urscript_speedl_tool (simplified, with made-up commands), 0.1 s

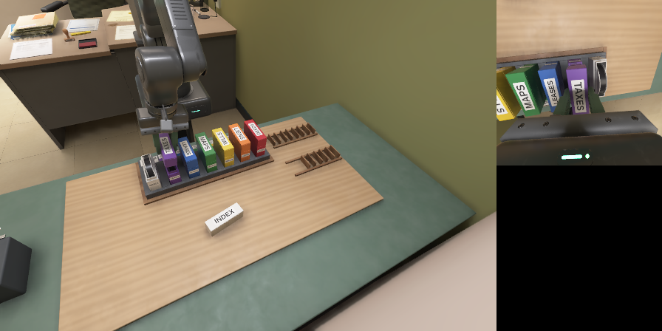R -205 438 443, -15 99 -1, -89 -14 -43, 31. Base. Camera 575, 3 75 66, 100 -4 0

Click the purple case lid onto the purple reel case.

speedl(in_tool([0.002, 0.000, 0.013, 0.00, 0.00, 0.00]), a=5)
rq_move(206)
set_base([0.000, 0.000, 0.00])
